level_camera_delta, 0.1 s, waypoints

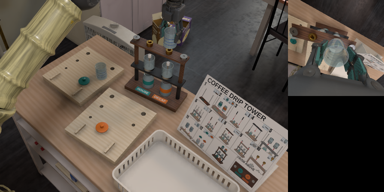R 131 831 1106, -1 100 0, 84 0 -53, 57. Base. Camera 2089, 1 75 67, 100 -2 0

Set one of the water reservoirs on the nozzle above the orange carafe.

R500506500500500500487 B500500500
